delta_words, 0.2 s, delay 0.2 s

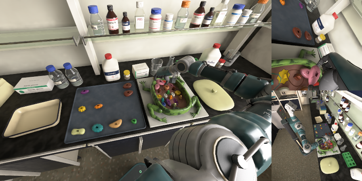R 170 499 506, 11 98 16, -83 0 55, 38, tips 15 12 124, 15 85 125, 6 44 66, -10 41 58, -21 41 53. Base. Head -38 49. Camera 602, 0 76 65, 100 0 0

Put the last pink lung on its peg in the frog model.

R right 84 down 5 away 33 cw 8 close 15t500506500i501493500m500500499r500500500l501500501 B500500500 E501500
